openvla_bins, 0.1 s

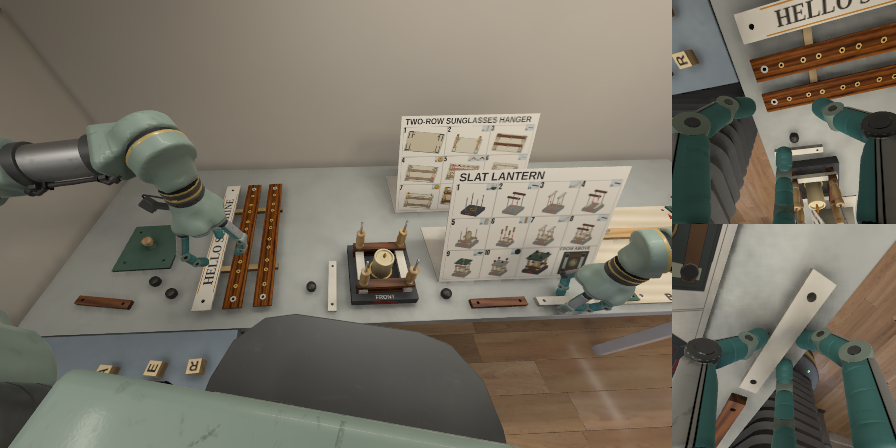R 591 199 627, 0 64 77, 3 77 -64, 29, tips 0 -25 147, 18 11 147, -18 11 147. L -242 49 515, 0 64 77, -36 -72 60, 61, tips 0 38 147, 33 -19 147, -33 -19 146. Base. Head 8 50. Camera 1427, 0 -63 -77

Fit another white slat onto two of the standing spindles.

128 128 128 128 128 128 48 128 128 128 127 127 128 128 128 128 128 128 128 128 128 128 108 128 128 128 128 128 128 128 128 128 128 128 128 128 128
